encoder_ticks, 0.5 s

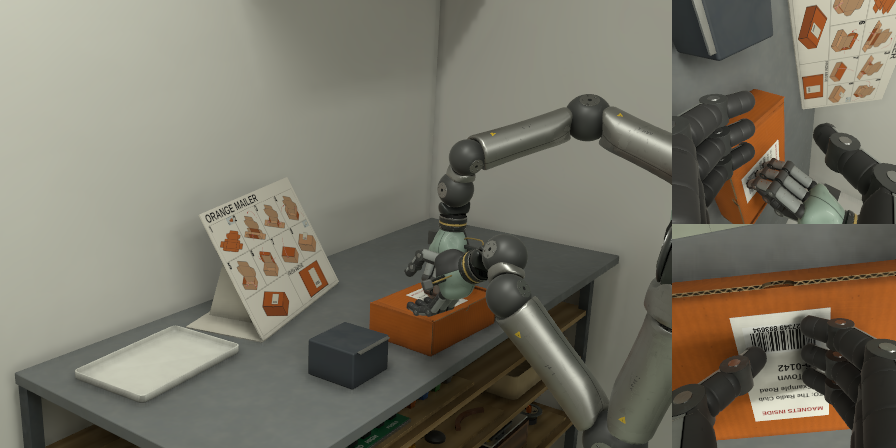R joints 111 23 -121 83 -68 22 71, 608 -164 93, 1 2 -100, 21 98 3, 26, tips 0 -23 145, 23 21 146, 0 21 146, -23 21 146. L joints 11 -6 -9 130 -40 -80 -150, 585 53 177, 82 -30 -49, 46 -18 87, 45, tips 0 32 145, 23 -30 147, 0 -30 147, -23 -30 147. Torso joints 658. Base. Camera -31 1449 721, 48 -84 -27, -86 -50 2
3312,2311,672,2994,1271,2295,2861,26,0,-23,145,23,21,146,0,21,146,-23,21,146,2172,1975,1950,3530,1588,1139,346,45,0,32,145,23,-30,147,0,-30,147,-23,-30,147,658,0,0,2048

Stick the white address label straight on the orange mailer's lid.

3334,2322,682,3005,1253,2309,2856,34,0,-29,146,23,26,146,0,26,146,-23,26,146,2173,1979,1945,3531,1590,1137,351,45,0,32,145,23,-30,146,0,-30,147,-23,-31,147,658,0,0,2048
